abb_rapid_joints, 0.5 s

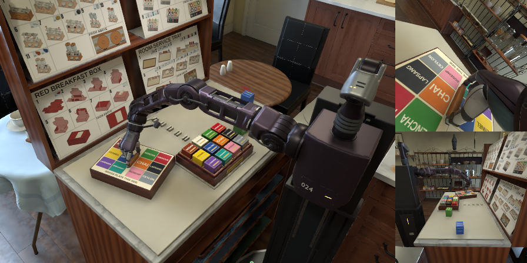R joints -16 101 -64 48 31 61 65, 222 -661 80, 0 0 -100, 98 22 0, 43, tips 12 1 105, 13 78 106, 5 36 57, -8 34 51, -17 33 46. Torso joints 738. Base. Camera 836 63 994, -63 -44 -64, -59 81 3
MoveAbsJ [-16.5,100.5,-63.9,48.0,31.3,61.4,64.8], vmax, fine, tool0;
g_MoveTo 43.5;
Set_thumb [12.5,0.9,105.0];
Set_index [12.6,77.6,105.7];
Set_middle [5.0,36.4,56.8];
Set_ring [-8.2,33.5,51.0];
Set_little [-17.4,32.8,46.0];
Set_torso [738.0];
Set_base [0.0,0.0,0.0];

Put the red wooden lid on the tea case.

MoveAbsJ [-14.8,105.5,-68.4,51.8,34.7,62.8,64.3], vmax, fine, tool0;
g_MoveTo 28.9;
Set_thumb [13.5,24.4,104.1];
Set_index [13.7,55.8,105.0];
Set_middle [5.0,36.9,53.7];
Set_ring [-8.2,34.0,48.2];
Set_little [-17.6,33.8,43.7];
